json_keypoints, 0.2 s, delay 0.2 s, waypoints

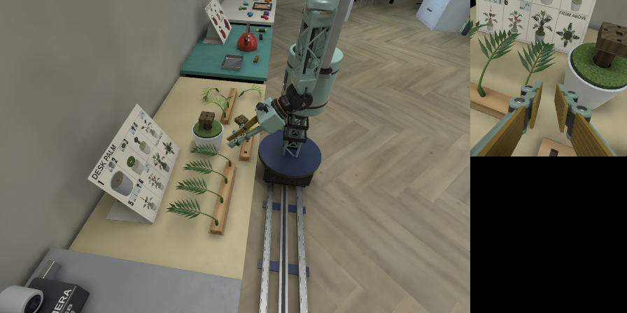R 358 609 860, 73 19 -65, 25 -97 0, 24. Base. Camera 229 1385 1583, 10 -68 -72, -99 -17 2
{"arm": {"points": [269.9, 586.6, 938.8, 352.5, 630.5, 860.4, 363.5, 587.5, 860.4]}, "base": [0.0, 0.0, 0.000]}

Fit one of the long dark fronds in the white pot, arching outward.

{"arm": {"points": [238.4, 623.4, 904.1, 321.6, 665.8, 825.5, 331.7, 622.6, 825.3]}, "base": [0.0, 0.2, 0.000]}
